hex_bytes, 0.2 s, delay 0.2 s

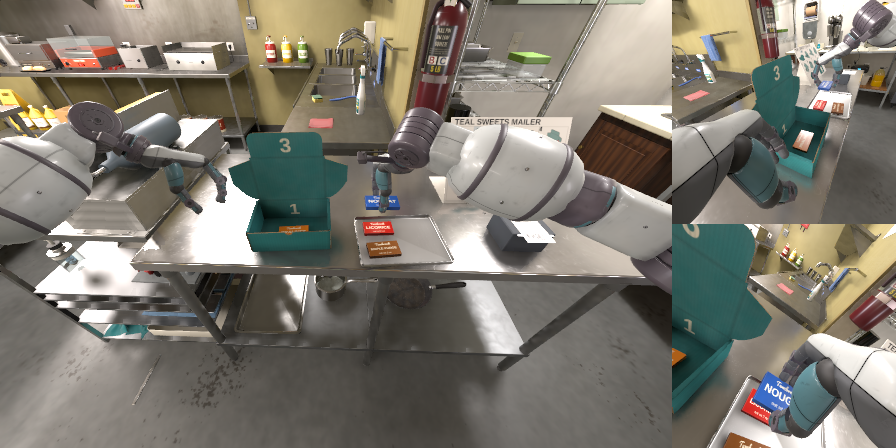R 127 404 561, 0 100 1, -1 -1 100, 49, tips 21 19 153, 30 89 154, 5 89 155. L -336 380 511, 31 91 -29, -68 0 -73, 41, tips 21 -27 154, 29 -88 155, 6 -89 154. Base. Head 0 42. Camera 550, 0 67 74, 100 0 0

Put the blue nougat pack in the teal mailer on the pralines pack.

A517E58108028057F0B5C800800800800800800800800800800800800800800800A81800800800800800800800800800800800800800800
